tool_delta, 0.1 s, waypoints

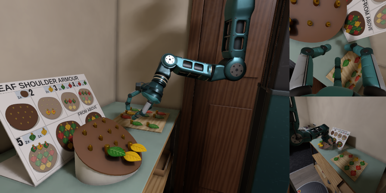R -32 222 686, -59 79 17, -13 -30 94, 42, tips 0 -29 152, 25 15 153, -26 15 152. Base. Camera 356, 1 22 98, 100 -5 0

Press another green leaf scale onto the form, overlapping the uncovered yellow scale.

R423601510502500496499t500500501i499500500m500500500 B500500500
